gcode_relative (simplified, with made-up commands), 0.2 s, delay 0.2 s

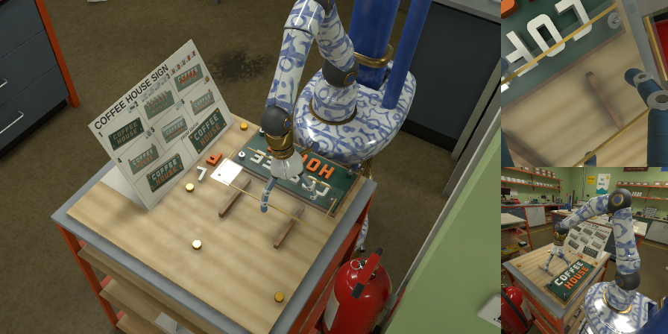R 475 78 82, 0 29 -96, 87 47 14, 142, tips 0 -94 138, 54 31 151, -78 56 136. Base. Camera 1220 398 1209, -53 -33 -79, -54 84 1

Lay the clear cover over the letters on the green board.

G91 G1 X-28.6 Y-1.1 Z-0.8 A0.3 B0.3 C-0.6 S137.7
